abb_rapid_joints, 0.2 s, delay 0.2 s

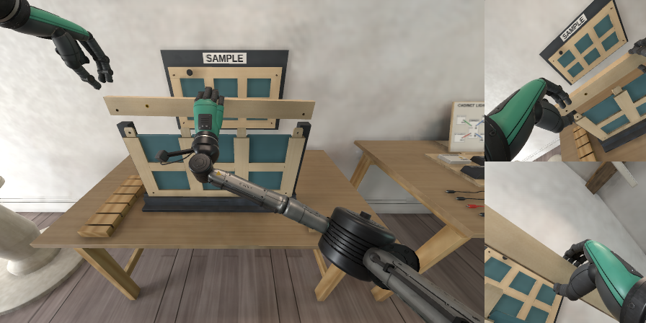R joints 67 2 -68 81 -60 -66 89, 645 106 1195, 99 0 -12, 12 -1 99, 49, tips 15 14 124, 21 78 125, 4 78 125, -13 78 121, -27 75 109. L joints 89 56 -33 96 63 -92 20, 557 333 1285, 30 0 -95, -95 5 -30, 17, tips 15 -31 124, 24 -63 125, 6 -63 125, -10 -40 66, -21 -39 59. Torso joints 265. Base. Head 0 28. Camera 139 1 1337, 83 0 -56, 0 -100 0
T_ROB_R: MoveAbsJ [67.4,1.7,-68.2,80.8,-59.9,-66.2,88.6], vmax, fine, tool0;
T_ROB_R: g_MoveTo 49.1;
T_ROB_R: Set_thumb [15.1,14.0,124.4];
T_ROB_R: Set_index [20.8,77.9,125.4];
T_ROB_R: Set_middle [3.5,78.4,125.0];
T_ROB_R: Set_ring [-12.8,78.2,121.3];
T_ROB_R: Set_little [-27.5,74.8,109.2];
T_ROB_L: MoveAbsJ [88.5,56.3,-33.0,95.8,62.6,-92.0,20.2], vmax, fine, tool0;
T_ROB_L: g_MoveTo 17.4;
T_ROB_L: Set_thumb [15.0,-30.8,124.0];
T_ROB_L: Set_index [23.7,-63.4,125.3];
T_ROB_L: Set_middle [5.9,-63.1,125.4];
T_ROB_L: Set_ring [-9.6,-40.0,66.1];
T_ROB_L: Set_little [-21.3,-39.1,59.4];
Set_torso [264.6];
Set_base [0.0,0.0,0.0];
Set_head [0.0,28.0];

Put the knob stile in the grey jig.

T_ROB_R: MoveAbsJ [66.8,1.4,-68.7,79.6,-61.2,-66.0,90.4], vmax, fine, tool0;
T_ROB_R: g_MoveTo 34.1;
T_ROB_R: Set_thumb [17.2,54.9,111.5];
T_ROB_R: Set_index [20.0,55.8,120.2];
T_ROB_R: Set_middle [4.1,66.5,121.9];
T_ROB_R: Set_ring [-11.8,72.8,120.8];
T_ROB_R: Set_little [-27.5,74.6,109.2];
T_ROB_L: MoveAbsJ [88.5,56.4,-33.0,95.9,62.6,-92.0,20.3], vmax, fine, tool0;
T_ROB_L: g_MoveTo 17.7;
T_ROB_L: Set_thumb [14.9,-30.6,124.0];
T_ROB_L: Set_index [23.8,-63.7,125.3];
T_ROB_L: Set_middle [5.9,-63.2,125.3];
T_ROB_L: Set_ring [-9.6,-40.2,65.9];
T_ROB_L: Set_little [-21.1,-39.0,59.6];
Set_base [-0.1,0.0,0.0];
